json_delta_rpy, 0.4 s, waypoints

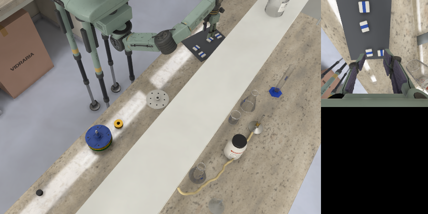R 586 362 1055, -1 -1 -100, 96 -30 0, 48. Base. Camera 1168 -765 2219, -33 40 -86, 75 66 2

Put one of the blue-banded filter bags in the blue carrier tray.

{"arm": {"position": {"x": 4.7, "y": 122.5, "z": -30.5}, "rotation": {"roll": 0.4, "pitch": -0.2, "yaw": 2.5}}, "base": {"forward": 0.1, "left": -0.1, "turn_left": 0.0}}
